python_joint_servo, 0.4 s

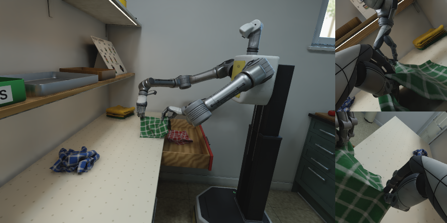R joints 60 31 -51 69 94 -67 -53, 724 -86 919, 0 4 -100, 4 100 4, 0, tips 18 44 133, 25 59 135, 6 57 135, -11 53 132. L joints 53 30 -98 111 -26 -82 106, 556 -42 918, 54 -14 -83, -80 22 -56, 0, tips 19 -51 131, 26 -64 134, 6 -60 138, -11 -60 132. Torso joints 801. Base. Camera 514 1200 1313, 2 -96 -26, -100 -4 7
right.servo_j([1.041, 0.549, -0.892, 1.197, 1.637, -1.161, -0.924])
right.gripper.move(0.000)
right.move_thumb(0.018, 0.044, 0.133)
right.move_index(0.025, 0.059, 0.135)
right.move_middle(0.006, 0.057, 0.135)
right.move_ring(-0.011, 0.053, 0.132)
left.servo_j([0.923, 0.516, -1.718, 1.940, -0.456, -1.432, 1.849])
left.gripper.move(0.000)
left.move_thumb(0.019, -0.051, 0.131)
left.move_index(0.026, -0.064, 0.134)
left.move_middle(0.006, -0.060, 0.138)
left.move_ring(-0.011, -0.060, 0.132)
torso.move(0.801)
base.move(0.000, 0.000, 0.000)

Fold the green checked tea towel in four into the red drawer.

right.servo_j([1.079, 0.608, -0.875, 1.281, 1.633, -1.174, -0.788])
right.move_thumb(0.018, 0.051, 0.130)
right.move_index(0.024, 0.053, 0.133)
right.move_middle(0.006, 0.055, 0.134)
left.servo_j([1.005, 0.597, -1.679, 2.070, -0.359, -1.395, 1.786])
left.move_thumb(0.020, -0.055, 0.129)
left.move_index(0.024, -0.056, 0.131)
left.move_middle(0.006, -0.055, 0.136)
left.move_ring(-0.011, -0.060, 0.131)
